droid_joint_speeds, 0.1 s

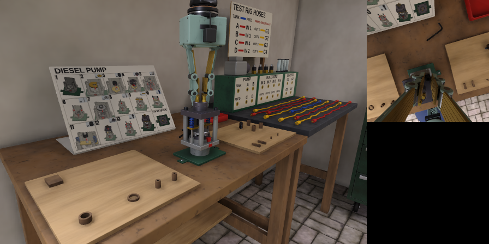R joints 9 22 119 0 39 13, 640 -98 160, 0 0 -100, -38 -92 0, 19. Torso joints 50. Camera 141 435 283, 71 -65 -26, -68 -74 1

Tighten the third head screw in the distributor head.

[0.00, 0.00, 0.00, 0.00, 0.00, 0.00, 0.95, 0.000]
